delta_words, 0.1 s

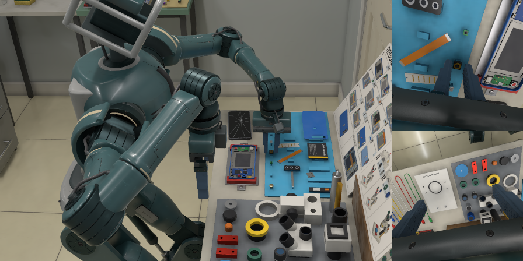R -24 734 896, 0 100 0, 11 0 99, 110. L 167 1035 1368, 0 100 0, -99 0 11, 20. Base. Camera 1061, -3 57 82, 100 6 0

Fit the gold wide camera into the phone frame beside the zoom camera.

R right 0 L right 0 tipaway 0 close 3 B500500500
